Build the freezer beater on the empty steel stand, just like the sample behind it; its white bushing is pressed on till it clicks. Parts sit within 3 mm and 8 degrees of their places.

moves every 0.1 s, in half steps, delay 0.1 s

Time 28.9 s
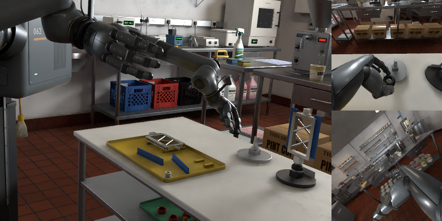C514 R494521440596526507506504400096t517487622i529606623m506607625r482607621e378530411 L571603605533585459448480417018t517479623i525433625m506455564r486457557e466532647

L552490515507464493500t504488498i499512496
L548492514507464493500
L543492514505464492500
L540494512505466492500
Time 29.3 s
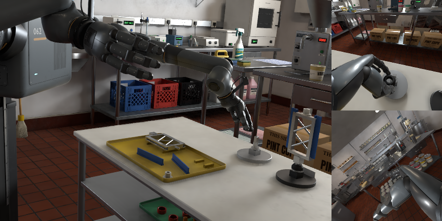C514 R494521440596526507506504400096t517487622i529606623m506607625r482607621e378530411 L584600609546584473472486405019t518479623i525433625m506455564r486457557e475537638

L535502513505468492500
L528512511504474493500t502488498i499511497
L516522505503484495500t502487498i499512497
L504526500t502489498i499510497
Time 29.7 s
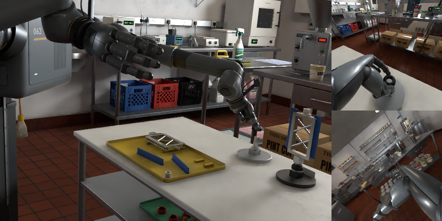C514 R494521439596526507506504400096t517487622i529606623m506607625r482607621e378530411 L591602612556582487492489401019t518479624i525433625m506455564r486457557e483541627

L500518500t502490499i499509498
L499506502t502494499i499505499
Lm500501501r500501501
Lm500501502r500501502
